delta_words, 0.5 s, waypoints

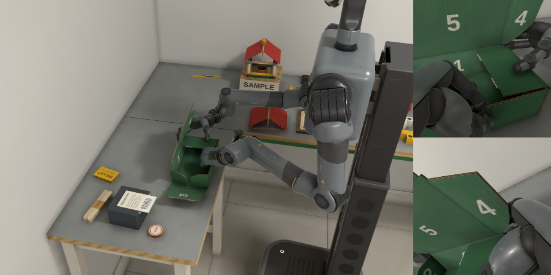R -60 1075 1413, -20 27 -94, -98 1 21, 94, tips 18 -8 122, 28 99 125, 6 107 125, -18 107 121. L 22 1107 1314, 13 82 56, 97 -1 -22, 0, tips 18 -40 123, 24 -54 124, 6 -54 124, -13 -54 120. Base. Camera 1152, 0 61 80, 100 1 0

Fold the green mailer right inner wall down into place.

R down 3 tipaway 0 close 1t497500500i500498501m500500500r500500500 L right 1 down 6 away 1 tipaway 0 open 1t505471485i499513494m500510495r500504498 B500500500
